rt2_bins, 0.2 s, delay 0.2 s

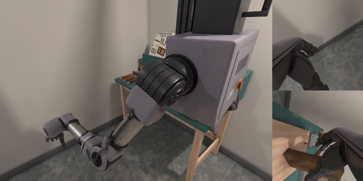R 452 -451 112, 43 -70 -57, 85 53 0, 73, tips 15 2 127, 25 91 125, 5 89 125, -15 90 122, -36 87 110. L 592 425 29, 0 0 -100, -100 0 0, 96, tips 15 12 123, 26 -105 124, 5 -106 125, -16 -106 122, -40 -102 103. Base. Camera -154 489 669, 65 -60 -47, -70 -72 -4

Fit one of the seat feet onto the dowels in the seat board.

0 130 124 125 128 128 128 112 128 133 128 128 125 128 128 127 128 128 126 128 128 127 128 128 128 128 128 128 128 0 128 128 128 128 128 128 128 128 128 128 128 128 128 128 128 128 128 128
